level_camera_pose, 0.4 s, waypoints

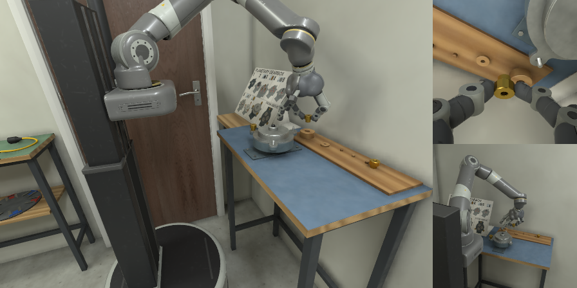R 314 236 727, 30 91 30, -71 1 70, 21, tips 0 -24 175, 30 95 176, 0 20 177, -30 95 176. Camera 372, -3 41 91, 100 7 0
R579559432530591530429501570021t500500500i500500500m500500500r500500500

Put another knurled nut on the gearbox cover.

R570561443529591531427500568007t500507498m500488496
